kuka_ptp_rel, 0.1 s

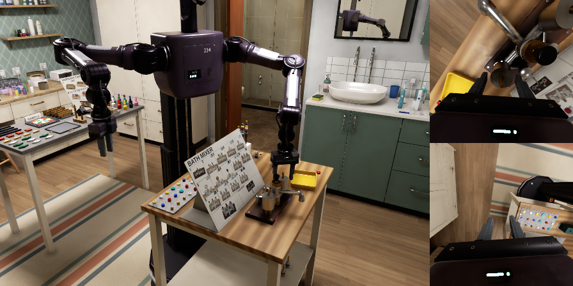R joints 77 125 -85 132 -81 1 58, 205 -470 310, 0 0 -100, -64 77 0, 36. L joints 79 32 -115 81 -58 -5 -70, 487 184 109, 0 0 -100, -49 -87 0, 61. Torso joints 924. Base. Camera 1337 -781 814, -75 53 -40, 58 81 -1

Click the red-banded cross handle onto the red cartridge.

L: PTP_REL {A1 0.53, A2 1.61, A3 0.40, A4 2.18, A5 -0.71, A6 -0.56, A7 1.50}
